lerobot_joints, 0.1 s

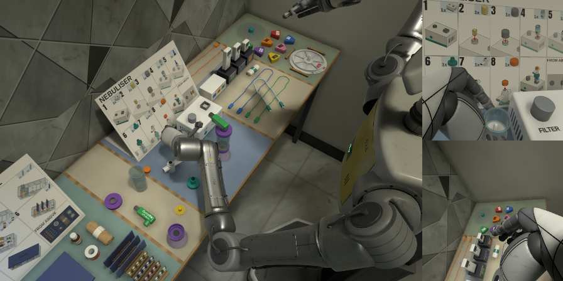R joints 57 128 -33 137 -95 82 -15, 413 -453 1305, 78 5 -63, -21 -92 -33, 104, tips 9 -10 133, 25 112 135, 7 113 135, -11 113 131. L joints 42 17 -52 87 28 -48 73, 685 -107 915, -7 -62 -78, -99 11 0, 22, tips 14 -22 134, 16 -73 135, 7 -47 77, -11 -43 69. Torso joints 802. Base. Camera 331 572 1915, 19 -56 -81, -94 -35 2
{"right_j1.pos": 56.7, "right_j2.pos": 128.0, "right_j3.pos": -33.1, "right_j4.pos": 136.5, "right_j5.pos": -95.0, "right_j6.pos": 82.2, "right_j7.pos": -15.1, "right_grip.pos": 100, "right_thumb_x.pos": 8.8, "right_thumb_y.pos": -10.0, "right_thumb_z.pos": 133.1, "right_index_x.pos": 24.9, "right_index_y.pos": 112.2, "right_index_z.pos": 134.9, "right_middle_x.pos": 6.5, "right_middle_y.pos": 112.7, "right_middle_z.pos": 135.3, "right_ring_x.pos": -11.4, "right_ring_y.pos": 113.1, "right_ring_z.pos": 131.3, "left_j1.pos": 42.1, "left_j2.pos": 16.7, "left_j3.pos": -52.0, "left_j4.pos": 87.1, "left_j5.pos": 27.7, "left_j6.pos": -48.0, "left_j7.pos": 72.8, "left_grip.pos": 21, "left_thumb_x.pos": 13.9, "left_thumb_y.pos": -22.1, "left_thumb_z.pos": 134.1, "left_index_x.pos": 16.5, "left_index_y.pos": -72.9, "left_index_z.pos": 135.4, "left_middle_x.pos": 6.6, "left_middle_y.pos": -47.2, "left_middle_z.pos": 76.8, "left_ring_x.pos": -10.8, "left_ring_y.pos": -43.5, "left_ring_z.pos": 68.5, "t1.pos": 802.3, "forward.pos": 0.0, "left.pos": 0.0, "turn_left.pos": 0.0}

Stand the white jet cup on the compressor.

{"right_j1.pos": 56.7, "right_j2.pos": 128.1, "right_j3.pos": -33.2, "right_j4.pos": 136.5, "right_j5.pos": -95.1, "right_j6.pos": 82.1, "right_j7.pos": -15.1, "right_grip.pos": 100, "right_thumb_x.pos": 8.8, "right_thumb_y.pos": -9.9, "right_thumb_z.pos": 133.1, "right_index_x.pos": 24.9, "right_index_y.pos": 112.2, "right_index_z.pos": 134.9, "right_middle_x.pos": 6.5, "right_middle_y.pos": 112.7, "right_middle_z.pos": 135.4, "right_ring_x.pos": -11.4, "right_ring_y.pos": 113.0, "right_ring_z.pos": 131.4, "left_j1.pos": 45.8, "left_j2.pos": 18.7, "left_j3.pos": -51.3, "left_j4.pos": 91.6, "left_j5.pos": 31.7, "left_j6.pos": -52.5, "left_j7.pos": 73.3, "left_grip.pos": 6, "left_thumb_x.pos": 15.9, "left_thumb_y.pos": -49.1, "left_thumb_z.pos": 127.1, "left_index_x.pos": 20.5, "left_index_y.pos": -45.9, "left_index_z.pos": 126.4, "left_middle_x.pos": 6.6, "left_middle_y.pos": -47.2, "left_middle_z.pos": 73.8, "left_ring_x.pos": -10.8, "left_ring_y.pos": -43.5, "left_ring_z.pos": 65.5, "t1.pos": 802.6, "forward.pos": -0.1, "left.pos": 0.0, "turn_left.pos": 0.0}
